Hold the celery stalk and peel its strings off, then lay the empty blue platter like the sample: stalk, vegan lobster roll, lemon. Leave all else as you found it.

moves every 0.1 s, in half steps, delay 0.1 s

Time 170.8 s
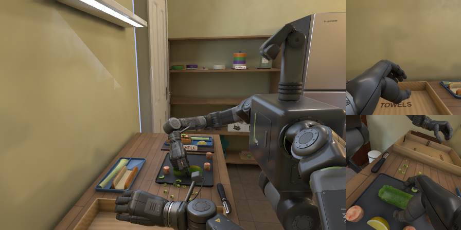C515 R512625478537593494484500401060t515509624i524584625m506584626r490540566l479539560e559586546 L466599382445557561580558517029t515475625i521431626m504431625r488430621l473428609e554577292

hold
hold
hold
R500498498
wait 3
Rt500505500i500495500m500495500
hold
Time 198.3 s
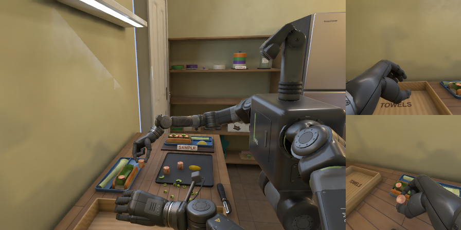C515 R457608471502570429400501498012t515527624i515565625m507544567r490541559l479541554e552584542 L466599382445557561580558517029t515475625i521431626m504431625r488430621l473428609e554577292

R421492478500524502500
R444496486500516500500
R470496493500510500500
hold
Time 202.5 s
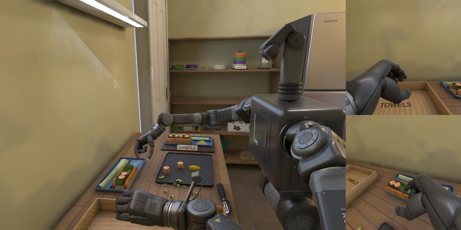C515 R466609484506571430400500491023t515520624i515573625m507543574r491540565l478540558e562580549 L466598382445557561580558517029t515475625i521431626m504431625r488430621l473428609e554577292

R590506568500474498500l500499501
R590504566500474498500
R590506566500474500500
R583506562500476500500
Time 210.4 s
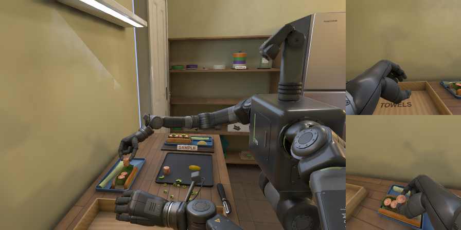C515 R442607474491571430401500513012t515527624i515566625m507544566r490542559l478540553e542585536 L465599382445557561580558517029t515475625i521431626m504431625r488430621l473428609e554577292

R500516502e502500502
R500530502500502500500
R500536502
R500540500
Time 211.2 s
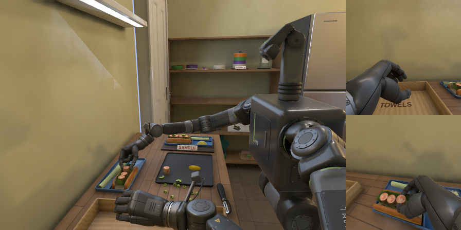C515 R442618473490571430401500514012t515527624i515566625m507544566r490542559l478540553e543588535 L465599382445557561580558517029t515475625i521431626m504431625r488430621l473428609e554577292

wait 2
Rt500504499i500496499
R502496502t500501500i500499500
R502494502t500499500i500501500
R502490500t500499500i500501500
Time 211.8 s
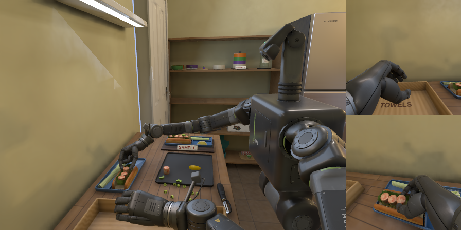C515 R442618472490571430401500514014t515527624i515567625m507544566r490542559l478540553e543589534 L465599382445557561580558517029t515475625i521431626m504431625r488430621l473428609e554577292

R502482500t500498500i500502500
R502472502t500498500i500502500
R512454508500496502500t500496500i500505500m500500501r500500501l500500501
R523444516500490500500t500496500m500499505r500499503l500500503
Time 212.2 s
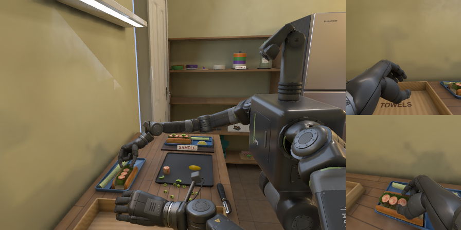C515 R442614472490571430401500514017t515525624i515569625m507544566r490542559l478540553e543588535 L465599382445557561580558517029t515475625i521431626m504431625r488430621l473428609e554577292

R549458533500480500500m499500506r500499505
R574484547500470500500m499500505r500499505l500500503
R590504556498464500500t500499500i500501500r500500502
R592506558498462500500m500500502r500500502l500500502
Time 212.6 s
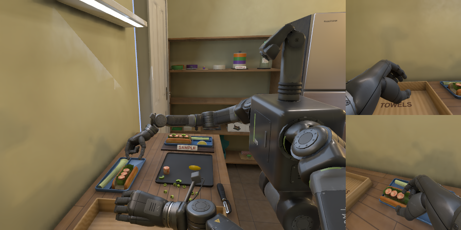C515 R455608481503571430400500496022t515521624i515573625m506544572r490540565l478540557e552584543 L465599382445557561580558517029t515475625i521431626m504431625r488430621l473428609e554577292

R594510557498462500500m500500502
R592510556500462500500
R583508551500464500500l501499501
R572506545500470498500l501499501
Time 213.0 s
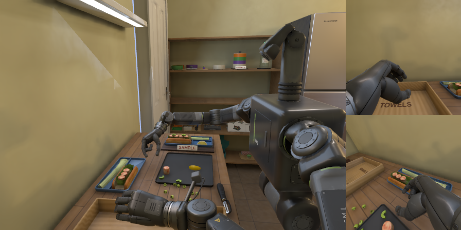C515 R472610490518571432403499474023t515521624i515574625m506543574r490540566l478540558e561582548 L466599382445557561580558517029t515475625i521431626m504431625r488430621l473428609e554577292

R553506533500478498500
R534504520500486498500
R516500509500492500500e507490505
hold
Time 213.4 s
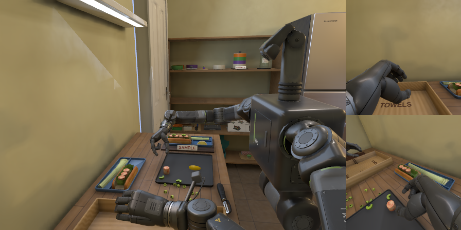C515 R482611496527571435408500462023t515521624i515574625m506543574r490540566l479539559e567580550 L466598382445557561580558517029t515475625i521431626m504431625r488430621l473428609e554577292

hold
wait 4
R500500498
hold
hold
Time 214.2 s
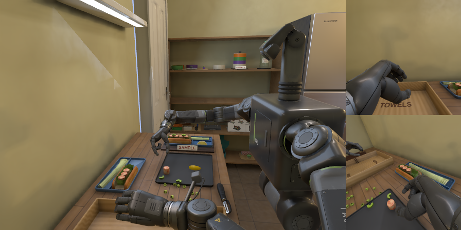C515 R482611497527571435408500461023t515521624i515574625m506543574r490540566l479539559e567579551 L466599382445557561580558517029t515475625i521431626m504431625r488430621l473428609e554577292

hold
R504504491t500495500i500503500
R510512478
R518524458
R524534445i500501500
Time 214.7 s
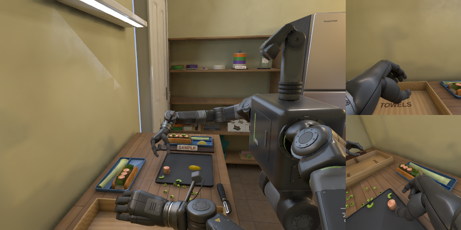C515 R483613494527571435408500461028t515517624i515576625m506544574r490540566l479539559e568580551 L466599382445557561580558517029t515475625i521431626m504431625r488430621l473428609e554577292

R523542449
R515544462
R508540480
R502532491
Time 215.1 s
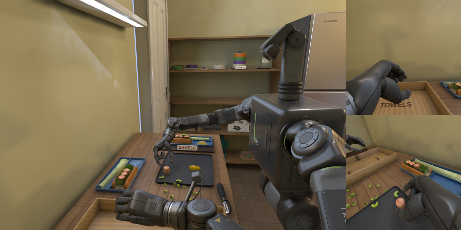C515 R487622485528571435408500461029t515516624i515577625m506544574r490540566l479539559e569584550 L466598382445557561580558517029t515475625i521431626m504431625r488430621l473428609e554577292

R500518500
R500506500
hold
hold
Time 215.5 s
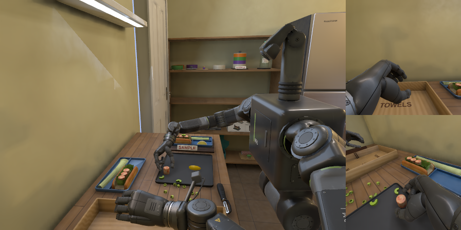C515 R487625485527571435408500461029t515516624i515577625m506544574r490540566l479539559e569585549 L466598382445557561580558517029t515475625i521431626m504431625r488430621l473428609e554577292

hold
Rt500503500i500497500
Rt500505500i500495500
Ri500495500
Rt500504500i500495500
Rt501503500i500495500
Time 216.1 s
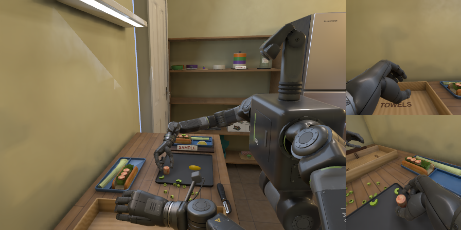C515 R487625485527571435408500461022t515521624i515572626m506544574r490540566l479539559e569585549 L466599382445557561580558517029t515475625i521431626m504431625r488430621l473428609e554577292

Rt501503500i500495500
Rt500503500i500495500
Rt500503500i500494500
Rt500503500i500494500
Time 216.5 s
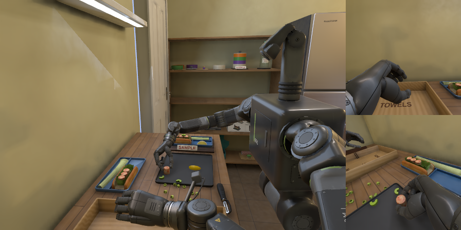C515 R487625485527571435408500461015t515524624i515566626m506544574r490540566l479539559e569585549 L466599382445557561580558517029t515475625i521431626m504431625r488430621l473428609e554577292

Rt500504500i500496500
Rt500503500i500496499
R502500500500500498500t500505499i501494498m500500497r500500497l500500498
R502498500
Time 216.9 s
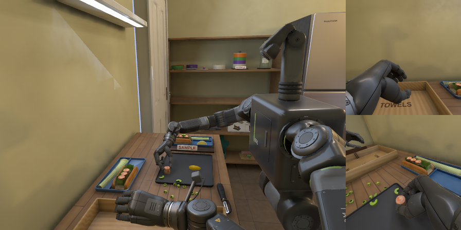C515 R487625485528571435408500461014t515525624i515564626m506544573r490540565l479539559e569585549 L466598382445557561580558517029t515475625i521431626m504431625r488430621l473428609e554577292

R500488498t500508498i501493498m500500497r500500497l501500497
R498476498m500500497r500500497
R492460500500504502500t500507499m500500497r500500497l500500498
R480454500500508500500
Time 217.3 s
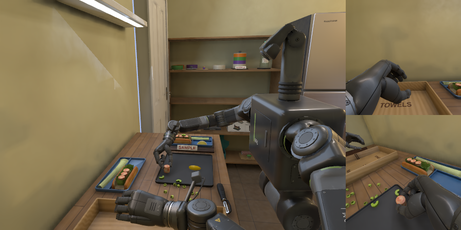C515 R486621484527571435408500462013t515525624i516563625m506544569r490540561l479539556e569584550 L466599382445557561580558517029t515475625i521431626m504431625r488430621l473428609e554577292

R453456497500518500500t501507499m500500497r500501498l500501498
R426466496500526500500
R409474493500534500500
R401474492500538500500e450500481
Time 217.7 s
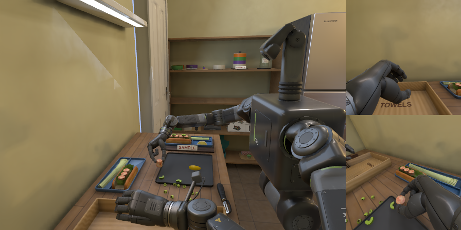C515 R476615484519571432404500474013t515525624i516563625m506544566r490541559l479540554e565583549 L466598382445557561580558517029t515475625i521431626m504431625r488430621l473428609e554577292

R397474491500540500500e445496478
R399474493500540502500
R407476493500536502500
R419480493500532502500
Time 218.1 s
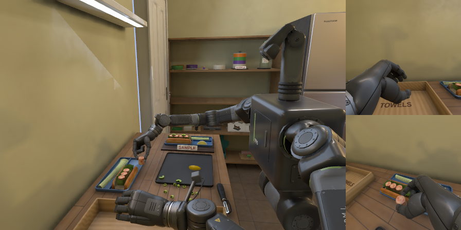C515 R453609482499570429400500502013t515525624i516563625m506544566r490541559l479540554e551583543 L465599382445557561580558517029t515475625i521431626m504431625r488430621l473428609e554577292

R440484495500524500500
R463490497502516500500
R484494499
R496496501
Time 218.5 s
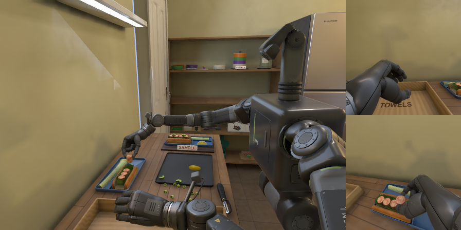C515 R443607482491571430401501514013t515525624i516563625m506544566r490541559l479540554e546583540 L465599382445557561580558517029t515475625i521431626m504431625r488430621l473428609e554577292

hold
hold
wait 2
R502510498
R499524496
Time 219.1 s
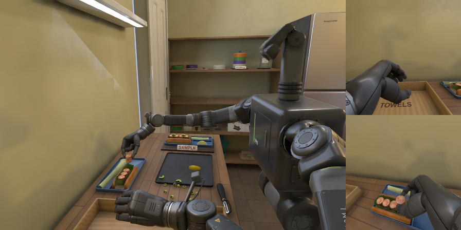C515 R443607482490571430401500514013t515525624i516563625m506544566r490541559l479540554e545583539 L465599382445557561580558517029t515475625i521431626m504431625r488430621l473428609e554577292

R499540496
R499544496
R499540496
R501528496
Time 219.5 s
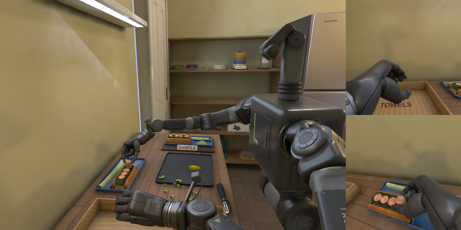C515 R442616481490571430401500514013t515525624i516563625m506544566r490541559l479540554e546587537 L465599382445557561580558517029t515475625i521431626m504431625r488430621l473428609e554577292

R502514498
R502504500
hold
hold
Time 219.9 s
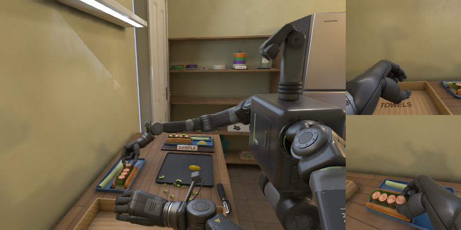C515 R443618481490571430401500514013t515525624i516563625m506544566r490541559l479540554e546588537 L465599382445557561580558517029t515475625i521431626m504431625r488430621l473428609e554577292

hold
hold
hold
R502496502
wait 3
R502496500t501504499i500497499
R502494500t499500500i500499500
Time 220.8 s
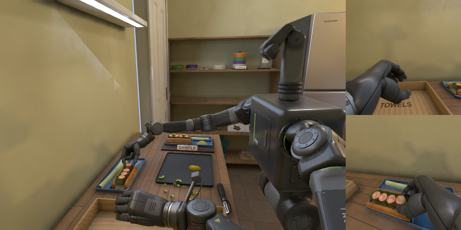C515 R443618481490571430401500514013t515525624i516563625m506544566r490541559l479540554e546587537 L465599382445557561580558517029t515475625i521431626m504431625r488430621l473428609e554577292

Rt500499500i500501500
R500492500t500498500i500501500
R500482500t500498500i500502500
R502468502t500497500i500503500
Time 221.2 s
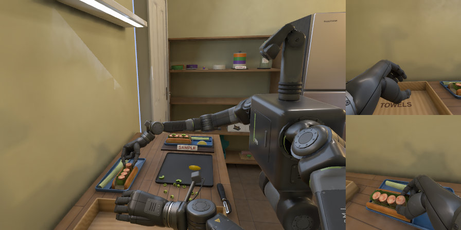C515 R443617481490571430401501514016t515523625i515565626m506544566r490541559l479540554e546587537 L465599382445557561580558517029t515475625i521431626m504431625r488430621l473428609e554577292

R503450506t500495500i500508500m500500502r500500502l500500502
R504436509t501498500m500500505r500500503l500499504
R502440510m500500505r500500504l500499504e498472513
R501456508t500501500m500500505
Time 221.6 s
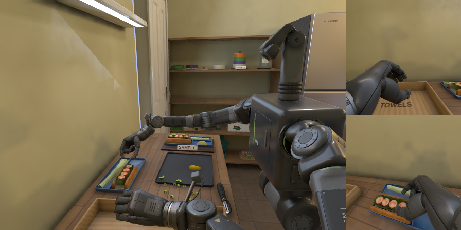C515 R443606482490571430401500514023t515520624i515573626m506544571r491541563l479539557e545583539 L465599382445557561580558517029t515475625i521431626m504431625r488430621l473428609e554577292

R503478506r500500502l500500502
Rm500500502r499500502
hold
Rm500500501r500499501
hold
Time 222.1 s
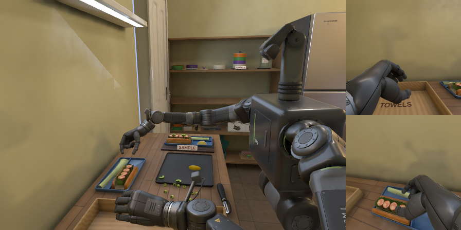C515 R443603483490571430401500514023t515520625i515573626m506543574r490540566l478539559e545581540 L465599382445557561580558517029t515475625i521431626m504431625r488430621l473428609e554577292

Rt500499500i499502500
Rt500492501i499510501
Rt500481501i499521501
Rt500474499i500523499
Rt500476498i501520497
Ri501512497
